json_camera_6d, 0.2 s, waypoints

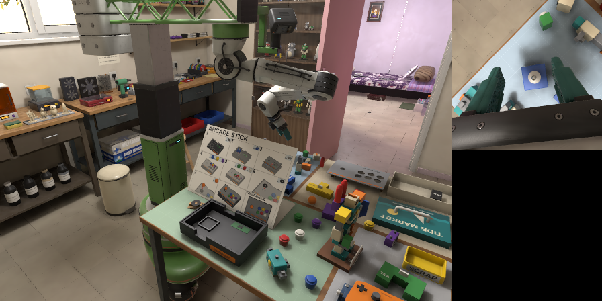R 314 -81 1469, 51 69 51, 30 42 -86, 66. Base. Camera 686, -1 -90 -43
{"arm": {"position": [0.314, -0.081, 1.469], "rotation": [0.804, -0.594, -0.004, 0.302, 0.415, -0.858], "gripper": 0.066}, "base": [0.000, 0.000, 0.000]}

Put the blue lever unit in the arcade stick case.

{"arm": {"position": [0.314, -0.074, 1.473], "rotation": [0.804, -0.595, -0.005, 0.301, 0.415, -0.859], "gripper": 0.066}, "base": [0.000, 0.000, 0.000]}
